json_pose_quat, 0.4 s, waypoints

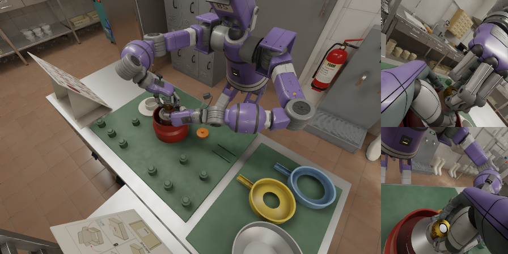R 534 -40 1045, -1 0 -100, -70 71 1, 37, tips 16 21 124, 24 72 125, 7 73 125, -10 40 66. L 535 -35 1018, -20 -94 -29, -98 21 0, 26, tips 15 -18 124, 15 -74 126, 6 -45 64, -10 -43 57. Base. Camera 892 434 1585, -46 -44 -77, -66 75 -4
{"right": {"position": [0.534, -0.040, 1.045], "rotation": [0.003, 0.378, -0.926, -0.002], "gripper": 0.037, "thumb": [0.016, 0.021, 0.124], "index": [0.024, 0.072, 0.125], "middle": [0.007, 0.073, 0.125], "ring": [-0.010, 0.040, 0.066]}, "left": {"position": [0.535, -0.035, 1.018], "rotation": [0.462, 0.504, -0.626, 0.375], "gripper": 0.026, "thumb": [0.015, -0.018, 0.124], "index": [0.015, -0.074, 0.126], "middle": [0.006, -0.045, 0.064], "ring": [-0.010, -0.043, 0.057]}, "base": [0.000, 0.000, 0.000]}

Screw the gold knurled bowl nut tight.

{"right": {"position": [0.534, -0.041, 1.046], "rotation": [-0.001, 0.308, -0.951, 0.001], "gripper": 0.016, "thumb": [0.016, 0.034, 0.123], "index": [0.023, 0.065, 0.125], "middle": [0.007, 0.066, 0.123], "ring": [-0.010, 0.040, 0.064]}, "left": {"position": [0.535, -0.035, 1.017], "gripper": 0.010, "thumb": [0.015, -0.024, 0.123], "index": [0.015, -0.067, 0.124], "middle": [0.006, -0.044, 0.066], "ring": [-0.010, -0.042, 0.057]}}
